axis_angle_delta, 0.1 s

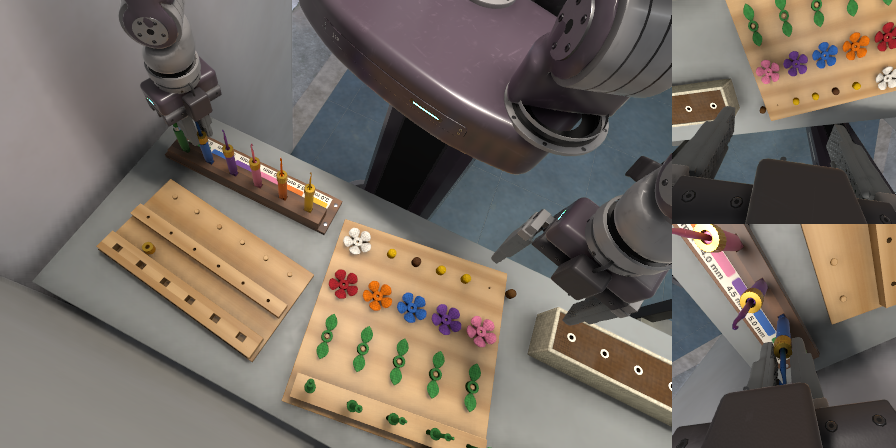R 334 -216 119, -1 0 -100, 100 -1 -1, 17. L 208 313 246, 0 1 -100, 0 -100 -1, 94. Base. Camera 499 199 663, -36 -23 -91, -70 71 10

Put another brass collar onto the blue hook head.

right position: -0.4 0.1 -0.2; rotation: 0.00 0.00 -1.00 30.0; gripper: 0.0
left position: 0.0 0.0 0.0
base: 0.0 0.0 0.0
